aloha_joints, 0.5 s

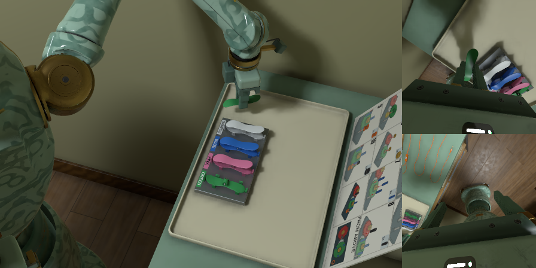R joints 137 9 -95 88 -94 112 -138, 449 17 277, 0 0 -100, 0 -100 0, 110. L joints 68 140 -92 112 127 -66 57, 122 624 60, 2 0 -100, 95 -30 2, 17. Torso joints 215. Base. Camera 881 111 1096, -54 29 -79, 48 88 0
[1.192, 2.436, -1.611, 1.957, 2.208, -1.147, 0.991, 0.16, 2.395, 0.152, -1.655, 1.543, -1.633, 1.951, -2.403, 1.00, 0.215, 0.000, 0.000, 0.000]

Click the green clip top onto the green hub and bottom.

[1.063, 2.312, -1.331, 2.193, 2.135, -1.182, 1.204, 0.09, 2.394, 0.152, -1.656, 1.543, -1.633, 1.951, -2.404, 1.00, 0.215, 0.000, 0.000, 0.000]
